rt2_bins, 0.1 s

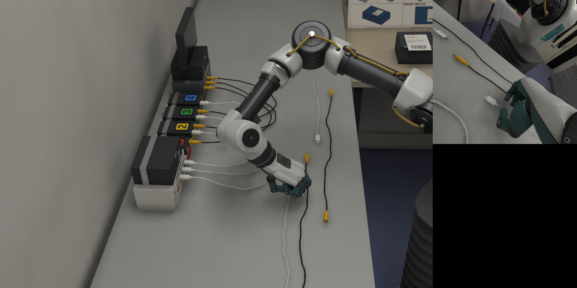R 341 -387 866, -1 -1 -100, -66 75 0, 8, tips 17 30 106, 18 63 108, 6 44 74, -10 40 66, -21 39 59. Base. Camera 1089 275 1815, -49 -61 -62, -74 67 -8

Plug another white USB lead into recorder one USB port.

0 127 127 123 128 128 128 233 128 128 128 128 128 128 128 128 128 128 128 128 128 128 128 128 128 128
